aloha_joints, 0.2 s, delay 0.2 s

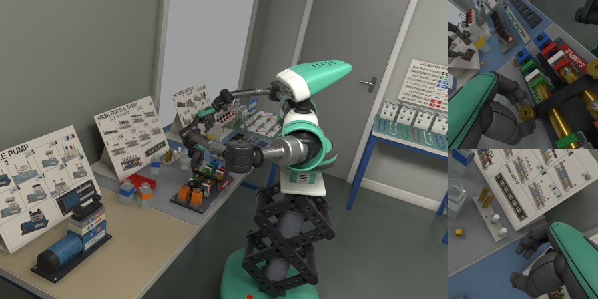R joints 107 76 -101 121 69 -55 36, 499 -246 137, 0 -1 -100, 96 27 -1, 29, tips 15 25 124, 24 68 126, 6 69 125, -10 41 66, -21 39 60. L joints 101 47 -101 99 122 -60 -65, 459 84 96, 4 1 -100, 26 97 2, 18, tips 16 -30 124, 23 -64 125, 6 -63 125, -11 -43 56, -22 -42 51. Torso joints 228. Base. Camera 255 1543 882, 6 -91 -42, -98 -14 17
[1.755, 0.823, -1.765, 1.732, 2.123, -1.047, -1.133, 0.19, 0.016, -0.030, 0.124, 0.023, -0.064, 0.125, 0.006, -0.063, 0.125, -0.011, -0.043, 0.056, -0.022, -0.042, 0.051, 1.859, 1.321, -1.764, 2.109, 1.206, -0.966, 0.637, 0.30, 0.015, 0.025, 0.124, 0.024, 0.068, 0.126, 0.006, 0.069, 0.125, -0.010, 0.041, 0.066, -0.021, 0.039, 0.060, 0.228, 0.000, 0.000, 0.000]

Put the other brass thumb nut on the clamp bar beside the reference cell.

[1.692, 0.513, -1.692, 1.355, 2.192, -1.623, -1.912, 0.03, 0.016, -0.041, 0.122, 0.022, -0.056, 0.123, 0.007, -0.059, 0.124, -0.011, -0.043, 0.056, -0.022, -0.042, 0.050, 1.858, 1.320, -1.765, 2.107, 1.206, -0.965, 0.635, 0.30, 0.015, 0.025, 0.124, 0.024, 0.068, 0.126, 0.006, 0.069, 0.125, -0.010, 0.041, 0.066, -0.021, 0.039, 0.059, 0.228, 0.000, 0.000, 0.000]
